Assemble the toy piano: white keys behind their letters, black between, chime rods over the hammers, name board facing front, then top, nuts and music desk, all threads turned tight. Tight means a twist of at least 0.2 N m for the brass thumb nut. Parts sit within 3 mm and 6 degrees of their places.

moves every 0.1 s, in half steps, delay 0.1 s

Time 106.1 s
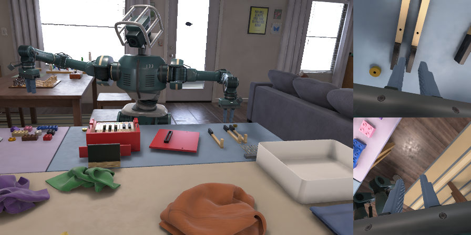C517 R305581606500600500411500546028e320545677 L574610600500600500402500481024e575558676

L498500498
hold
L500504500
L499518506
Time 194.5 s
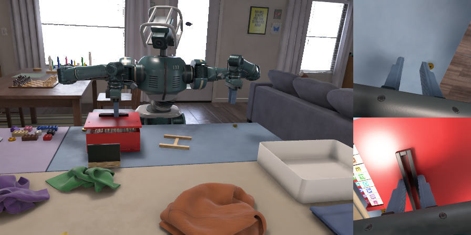C517 R433591548500600500520500402022e366551580 L574581593500600500480500598030e615547654

R500502500
R502502498
R504502499
R502500502498500500500
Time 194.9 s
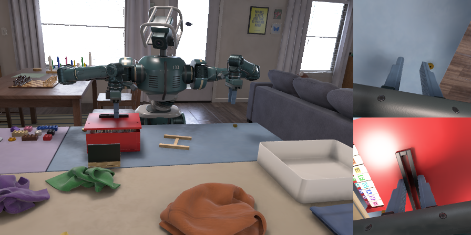C517 R433592548500600500520500402022e366551580 L574581593500600500480500598030e615547654

R500500502
R498500502
R498504500
R500506498
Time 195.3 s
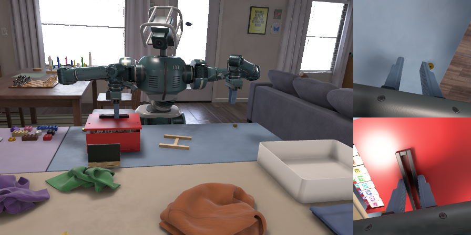C517 R433592548500600500520500402022e366551580 L574581593500600500480500598030e615547654

R500508498
R500508500
R500508500
R500506500
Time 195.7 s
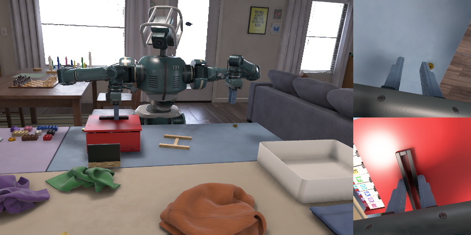C517 R433594548500600500520500402022e365552580 L574581593500600500480500598030e615547654

R500506500
R500506500
R500504500
hold
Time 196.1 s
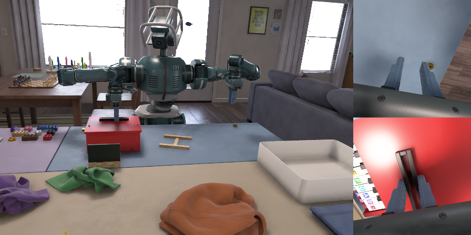C517 R433596548500600500520500402022e365552580 L574581593500600500480500598030e615547654

hold
R500498500
hold
hold
L500500500
R500500500500500500510
R500500500500500500508
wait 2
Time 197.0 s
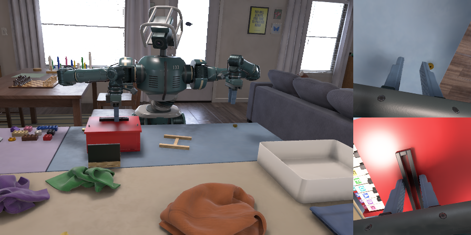C517 R433596548500600500520500402030e365552580 L574581593500600500480500598030e615547654

hold
hold
R496472503
R487446509500498500509
R456442525500494500500
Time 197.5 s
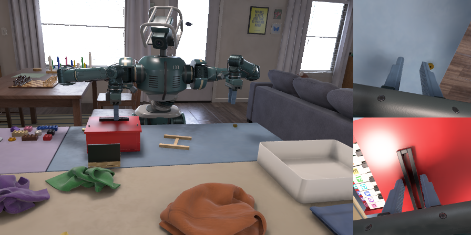C517 R432590549500600499520499402032e365551581 L574581593500600500480500598030e615547654

R421460544500490500500
R399490556500486500500
R394514561502486500500
R392526562502486502500
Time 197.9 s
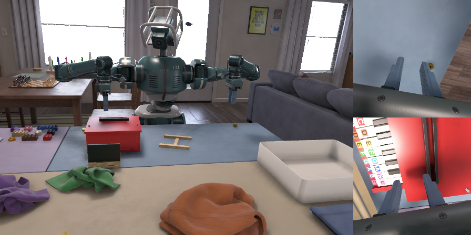C517 R413587559500600500529499404039e353551602 L574581593500600500480500598030e615547654

R395528559500486502500
R399534558500486500500
R405544555500486500500e490504638
R425560543500490500500e502502606
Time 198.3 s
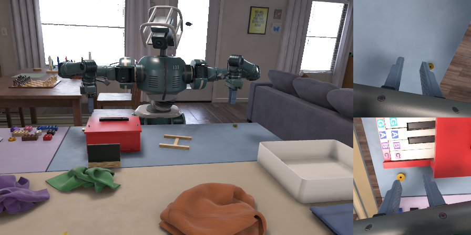C517 R392594572500600499538499408039e347551632 L574581593500600500480500598030e615547654

R450572528500494500500e505502570
R474572515500496500500
R489562506
R496538501
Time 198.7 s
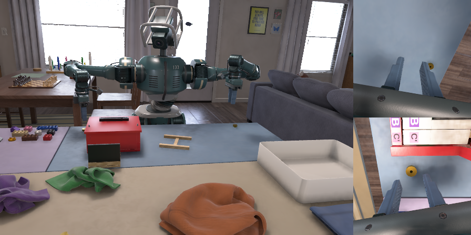C517 R385609576500600499542499409039e348551642 L574581593500600500480500598030e615547654

hold
hold
hold
hold
R500524500
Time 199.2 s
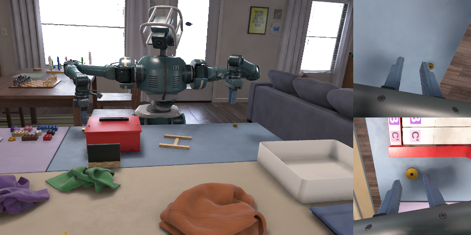C517 R384610575500600499541499409039e348550642 L574581593500600500480500598030e615547654

R500548500502500502500
R500554500
R500542500
R498524502
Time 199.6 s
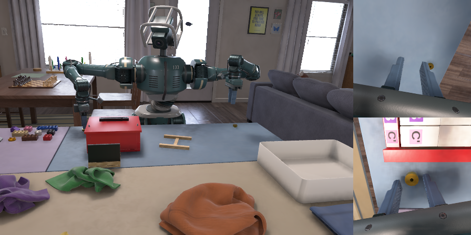C517 R384619575500600501541501409039e348550639 L574581593500600500480500598030e615547654

hold
R500500500
hold
R500500500500500500461
R500500500
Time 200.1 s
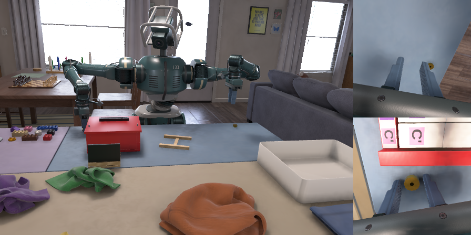C517 R384621575500600500541501409035e348549639 L574581593500600500480500598030e615547654

hold
hold
hold
hold
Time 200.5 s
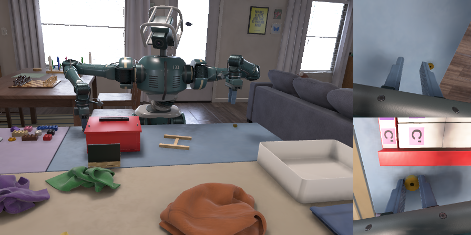C517 R384621575500600501541501409023e348549639 L574581593500600500480500598030e615547654

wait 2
R500468500
R502432498e501508514
R504402491500496500500e500512502
R510390478500490500500e499510474
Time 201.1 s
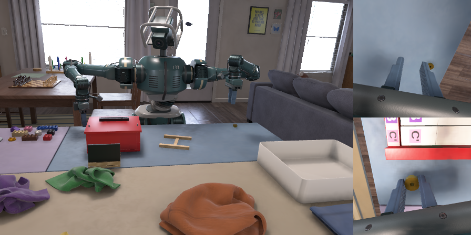C517 R385606574500600500543500410023e348551641 L574581593500600500480500598030e615547654

R521396451500478500500e496508427
R534412424500468500500
R546442401500458500500
R552466388500452500500
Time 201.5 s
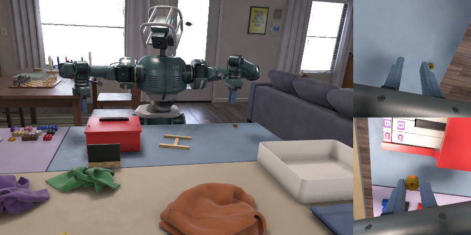C517 R391591561500600500560500420023e348551621 L574581593500600500480500598030e615547654

R555482383500448500500
R555486383500448500500
R555488383498448500500
R550490389498452500500e560494397
